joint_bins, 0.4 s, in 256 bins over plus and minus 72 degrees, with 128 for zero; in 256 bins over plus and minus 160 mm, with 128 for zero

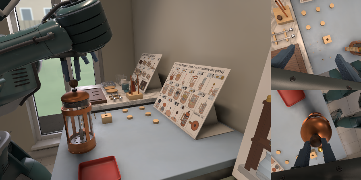R joints 104 20 -72 121 -68 102 -152, 281 -29 274, 1 0 -100, -97 22 -1, 27. L joints 122 80 -88 127 -73 90 21, 366 285 310, 36 -21 -91, -49 -87 0, 98. Torso joints 360. Base. Camera 326 -680 367, 26 93 -24, 96 -29 -6

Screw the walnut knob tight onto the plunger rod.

128 128 128 128 128 128 128 55 128 128 128 128 128 128 128 227 128 128 128 128
